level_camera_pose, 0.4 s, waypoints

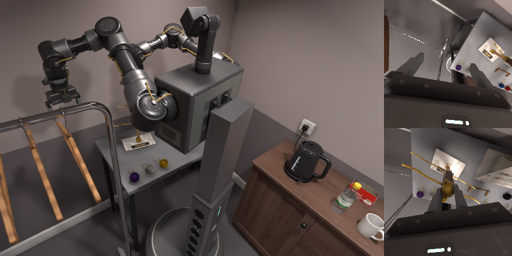R -257 702 1143, 0 100 0, 41 0 91, 27. L -515 627 863, 0 100 0, 63 0 78, 110. Base. Camera 1038, 6 60 79, 99 -10 0
R436675536500600500541500591027 L371657466500600500563500578110 B500500500

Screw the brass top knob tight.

R436675536501600500536500593039
